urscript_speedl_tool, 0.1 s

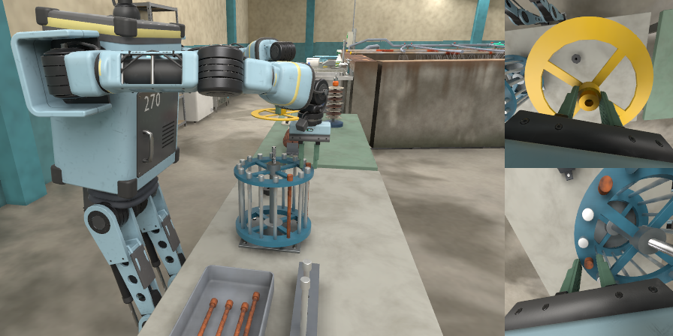R 158 337 960, 0 100 0, -98 0 19, 28. L 105 246 1317, -1 100 1, 51 0 86, 37. Base. Camera 571, 0 34 94, 100 1 0

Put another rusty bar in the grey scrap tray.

speedl(in_tool([0.000, -0.002, 0.003, 0.00, 0.00, 0.00]), a=5) # right
rq_move(255) # right
speedl(in_tool([0.000, 0.000, 0.000, 0.00, 0.00, 0.00]), a=5) # left
rq_move(191) # left
set_base([0.000, 0.000, 0.00])
